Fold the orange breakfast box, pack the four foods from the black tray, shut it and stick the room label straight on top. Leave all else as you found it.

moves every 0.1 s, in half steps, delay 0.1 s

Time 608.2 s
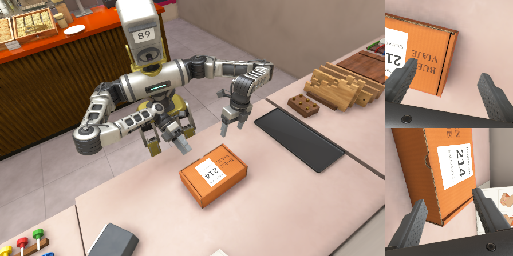C546 R472673386553557438538418457060e393623371 L519659396481598496583518553080e562631457

hold
hold
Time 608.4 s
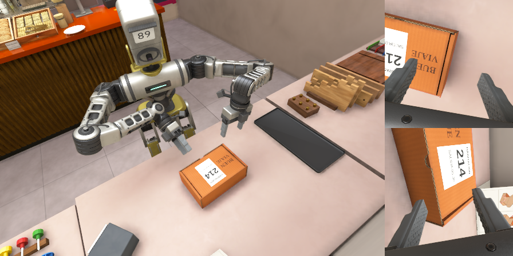C546 R472673386553557438538418457060e393623371 L519659396481598496583518553080e562631457

done
